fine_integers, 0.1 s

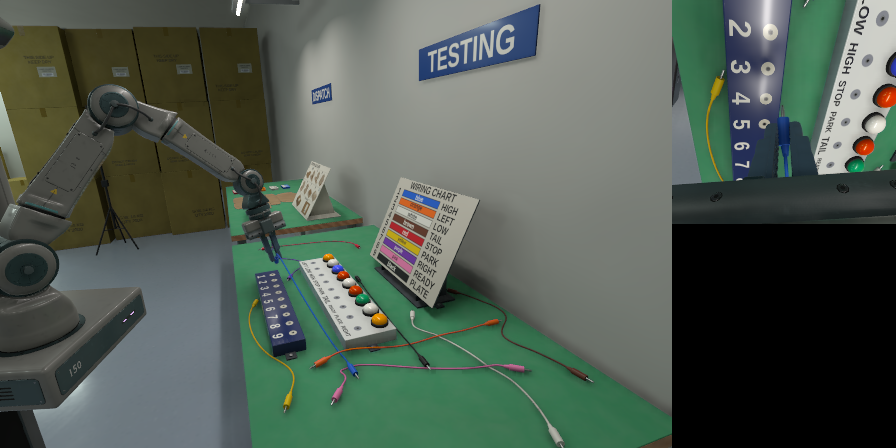R 528 297 140, 25 -8 -97, 86 47 19, 10. Base. Camera 718 -691 514, -1 96 -28, 100 -1 -6
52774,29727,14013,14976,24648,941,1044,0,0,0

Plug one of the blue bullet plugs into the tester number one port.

51103,32895,14251,13687,23912,-309,14,-1,0,0
